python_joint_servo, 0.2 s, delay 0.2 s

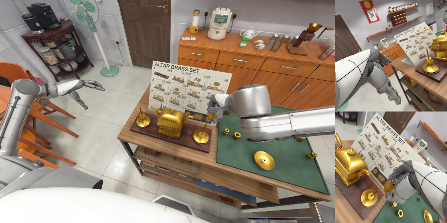R joints 83 54 -96 140 35 -72 99, 513 -56 201, -1 1 -100, 95 31 -1, 29, tips 15 26 134, 26 71 135, 7 71 135, -11 47 60. L joints -13 48 34 114 93 -69 -20, 467 524 177, 25 -38 -89, -88 30 -37, 104, tips 9 10 133, 25 -112 135, 6 -113 135, -11 -113 131. Torso joints 798. Base. Camera 127 26 652, 60 19 -78, 30 -95 0
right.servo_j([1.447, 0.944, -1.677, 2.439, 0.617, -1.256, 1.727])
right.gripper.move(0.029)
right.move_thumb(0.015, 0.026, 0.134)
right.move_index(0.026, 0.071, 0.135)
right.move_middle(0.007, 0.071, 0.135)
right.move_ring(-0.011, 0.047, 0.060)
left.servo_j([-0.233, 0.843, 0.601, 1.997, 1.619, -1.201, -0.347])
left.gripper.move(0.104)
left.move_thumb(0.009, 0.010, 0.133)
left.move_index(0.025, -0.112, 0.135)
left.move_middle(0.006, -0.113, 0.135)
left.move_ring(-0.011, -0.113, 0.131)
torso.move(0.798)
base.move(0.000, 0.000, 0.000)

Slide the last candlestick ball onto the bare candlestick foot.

right.servo_j([1.429, 0.898, -1.682, 2.436, 0.589, -1.272, 1.735])
right.gripper.move(0.014)
right.move_thumb(0.015, 0.041, 0.131)
right.move_index(0.024, 0.062, 0.133)
right.move_middle(0.007, 0.066, 0.133)
right.move_ring(-0.011, 0.046, 0.060)
left.servo_j([-0.234, 0.842, 0.602, 1.998, 1.619, -1.200, -0.346])
